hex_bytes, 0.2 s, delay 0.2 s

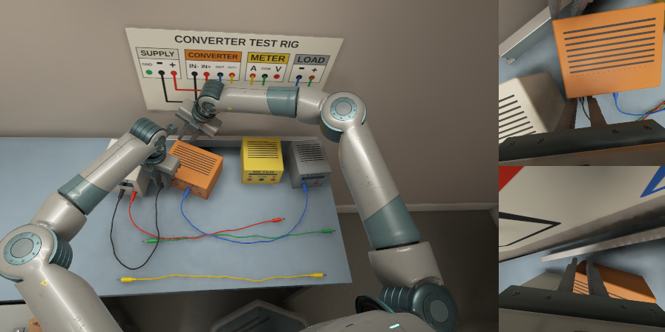R -128 855 604, -36 93 10, 86 37 -34, 23. L -185 886 448, 0 100 0, 94 0 -35, 23. Base. Camera 931, 9 85 51, 99 -10 0

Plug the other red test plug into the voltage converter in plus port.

800800800800800800D177FE82D6F4800800800D17800800800
